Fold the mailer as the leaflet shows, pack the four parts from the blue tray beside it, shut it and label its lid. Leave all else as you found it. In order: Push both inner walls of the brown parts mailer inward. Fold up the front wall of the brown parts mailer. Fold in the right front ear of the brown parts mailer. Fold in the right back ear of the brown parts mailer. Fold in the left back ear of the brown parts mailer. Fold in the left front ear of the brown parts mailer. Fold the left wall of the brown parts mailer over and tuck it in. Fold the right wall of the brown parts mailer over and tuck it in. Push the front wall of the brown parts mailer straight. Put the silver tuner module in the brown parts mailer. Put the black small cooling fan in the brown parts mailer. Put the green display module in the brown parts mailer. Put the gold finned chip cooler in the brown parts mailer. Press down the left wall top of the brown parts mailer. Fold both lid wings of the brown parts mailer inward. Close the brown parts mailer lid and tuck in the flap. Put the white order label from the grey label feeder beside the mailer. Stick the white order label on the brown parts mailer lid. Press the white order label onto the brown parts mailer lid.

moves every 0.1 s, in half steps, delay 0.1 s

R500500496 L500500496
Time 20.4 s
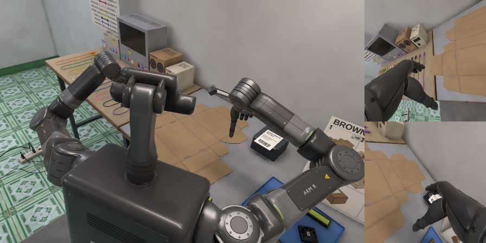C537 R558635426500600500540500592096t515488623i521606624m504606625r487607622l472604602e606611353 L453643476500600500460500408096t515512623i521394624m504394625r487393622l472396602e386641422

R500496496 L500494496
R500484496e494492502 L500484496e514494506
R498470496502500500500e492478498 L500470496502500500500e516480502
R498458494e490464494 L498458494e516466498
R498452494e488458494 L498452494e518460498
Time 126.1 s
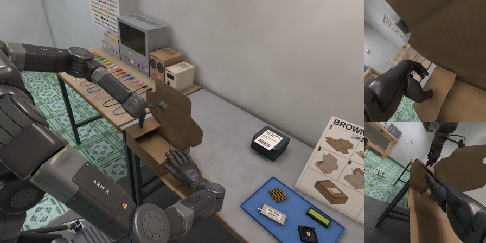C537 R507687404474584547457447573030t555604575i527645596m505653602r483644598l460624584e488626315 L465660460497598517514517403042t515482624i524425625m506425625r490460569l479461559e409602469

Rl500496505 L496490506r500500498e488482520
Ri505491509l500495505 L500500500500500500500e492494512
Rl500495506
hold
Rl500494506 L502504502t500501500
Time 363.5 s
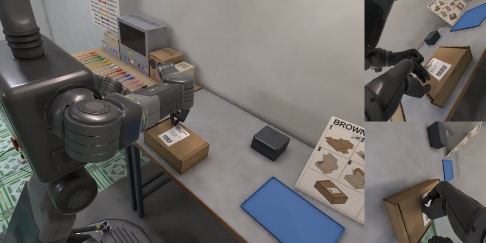C537 R503662458471589464593518468000t512538623i519548625m506544568r490541561l478540555e504592406 L483655445525597505406526478008t515465624i524442625m506442625r490459566l479461560e385623483

Ri500503500 L565514465506506486500
Ri500503500 L555518471504504490500
L546522479502504492500
L534524487
L522522494
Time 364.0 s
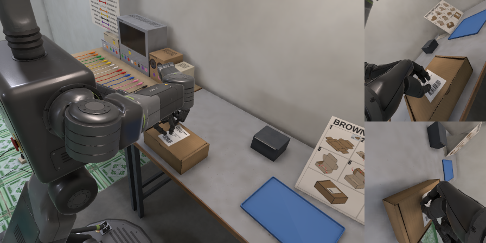C537 R503662458471589464593518468000t512538623i519548625m506544568r490541561l478540555e504592406 L496659439533594506408534482008t515465624i524442625m506442625r490459566l479461560e394629478

Ri500502500 L512520496
R500498494 L504516496e496496502
Re482508506 L500514496
L500512498t500500501
Ri500503500
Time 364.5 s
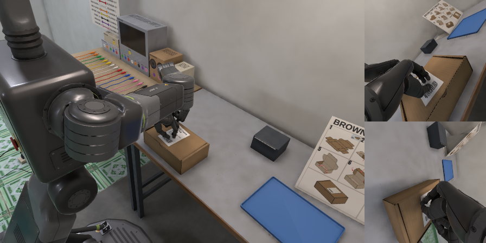C537 R503661458471589464593518468000t512538623i519548625m506544568r490541561l478540555e504592406 L498663439534594506408535482006t515463623i524442625m506442625r490459566l479461560e395631476

Ri500503500
Ri500503500 Lt499505501
Ri500503500 Lt499506502
Ri500503500
Ri500503500 Lt499507502
R500498500i500503500
R502498506i500503500 Lt499508502
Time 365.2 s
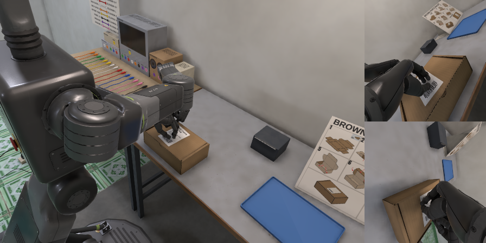C537 R503661458471589464593518468000t512538623i519548625m506544568r490541561l478540555e503592405 L498663439534594506408535482004t515461624i524442625m506442625r490459566l479461560e395631476

R502498508i500503500 Lt499509502
R502498508i500503500
R504494510502498498500i500503500 Lt499510502
R508490512504498498500i500503500
R518480510512494498500i500503500 Lt499510502
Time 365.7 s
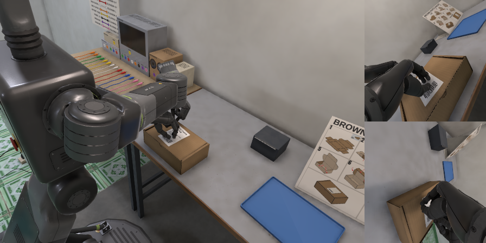C537 R503661462471589464593517469000t512538623i519548625m506544568r490541561l478540555e498592408 L499663439534594506408535482005t515462624i524442625m506442625r490459566l479461560e395631476

R526472503518490498500i500503500 Lt499511502
R524476498514490498500i500503500 Lt498511502
Ri500503500 Lt498512502
Ri500503500
Ri500503500 Lt499511503
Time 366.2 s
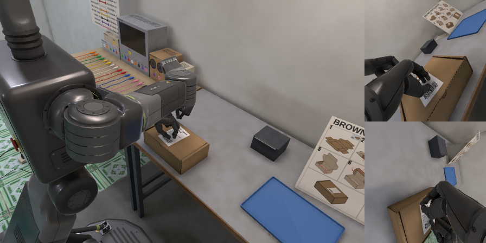C537 R508657464474592471595519476000t512538623i519548625m506544568r490541561l478540555e505589405 L499663439534594506408535482006t515463624i524442625m506442625r490459566l479461560e395631476

Ri500503500
Ri500503500 Lt498512503
R514494486506496498500t501500500i500506501m500500501 Lt498515502i500498500m500498500
R539488469514488496500t501480504i500525505m500500503r500500502l500500501 Lt498516502
R563480455520482494500t500459503i499546503m500500505l500500502 L498508498
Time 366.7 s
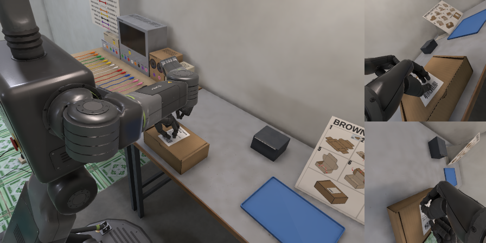C537 R509656463476593472596518478000t512538623i519549625m506544568r490541561l478540555e507588405 L499663439534594506408535482007t516463624i524441625m506441625r490459566l479461560e395631476

R573476444524478492500t502453499i498553498m500500505 L498498498t498517502
R573476444524476492500t501465495i497538494r500500502l500500502 L496488498502502504500
R575476442524476492500i498518495 L494486498504512506500t498514502
R573478444524476492500t501494498r500500502 L494488498506524508500t499507501
R573480440522472494500t501499500i499501500l500500501e556498399 L496492498506532510500t501492499
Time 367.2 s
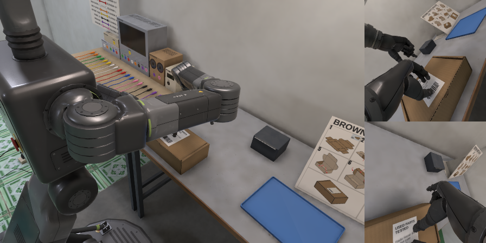C537 R529651451487599489599513502074t514486622i516607623m506543574r490541564l478540558e531583382 L498661439532595506406532488024t514479626i524440625m506440625r490459566l479461560e396629478

R569484437518470494500r500499501 L496496496506536512500t501488498
R565490433512466494500i499499500l501499502 L498498496506536512500t501488498
R557494433508464494500t500501500l501499501 L496498496506536512500
R549498435506464496500 L496498496506536512500
R545498435504464496500t501502501e512490418 L496498496506536512500t500499500
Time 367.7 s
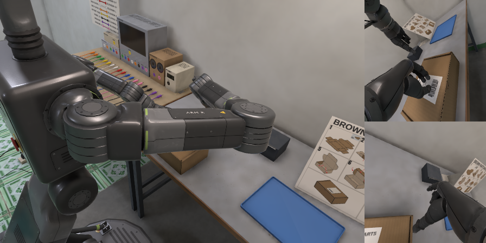C537 R546648436494600498595506531074t514486622i515606623m506543574r490540566l479539560e543581354 L497660438524597503405523520012t515467624i524440625m506440625r490459566l479461560e399617487

R545500435502464496500e506490420 L496498496506536512500
R545498435502464496500e502488420 L496498496506536512500
R545500433502462496500 L496498496508536512500e530432521
R545500435502462496500 L496500496506534512500
R545498435504462496500 L496500496506532510500
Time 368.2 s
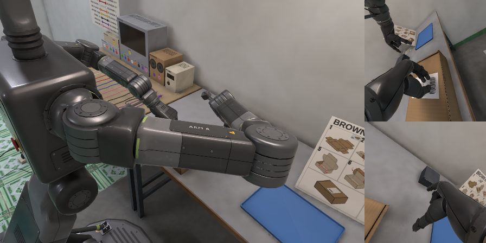C537 R559648418499600499577502564072t515488623i515606623m506543574r490540566l479539559e545578324 L496660438513599503416510553012t515467624i524440625m506440625r490459566l479461560e407599493

R539500443504468498500 L496508494504526510500
R523500464502482498500 L498514496502516506500
L498518496
L498522496
L498520496
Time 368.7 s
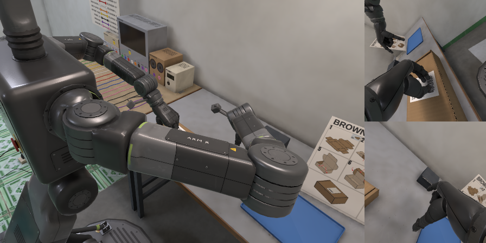C537 R565648411500600500567499574072t515488623i515606623m506543574r490540566l479539559e543577315 L495663438509600503423505563012t515467624i524440625m506440625r490459566l479461560e410595493

hold
L500508498
L506494502
L514482508
L528478517
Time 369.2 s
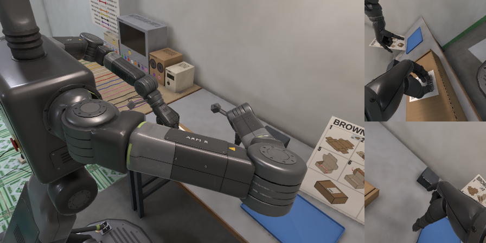C537 R565648411500600500567500574072t515488623i515606623m506543574r490540566l479539559e543577315 L496663439509600503423505563012t515467624i524440625m506440625r490459566l479461560e411596493

L534488523
L526504517
L512516506
L502520500
L498518498
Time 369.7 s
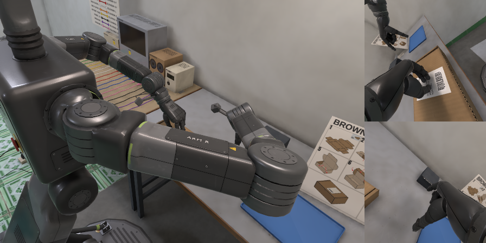C537 R564648411500600500567500574072t515488623i515606623m506543574r490540566l479539559e543577315 L502663443509600503423505563012t515467624i524440625m506440625r490459566l479461560e414594493

L498512496
L498508498
L504494502
L514480508e506484502
L528478517
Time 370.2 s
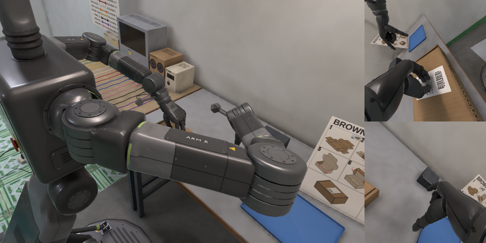C537 R564648411500600500567500574072t515488623i515606623m506543574r490540566l479539559e543577315 L503663444509600503423505563011t515466624i524440625m506440625r490459566l479461560e414595492

L534488523
L524506515
L510516506
L502520500
L500516498
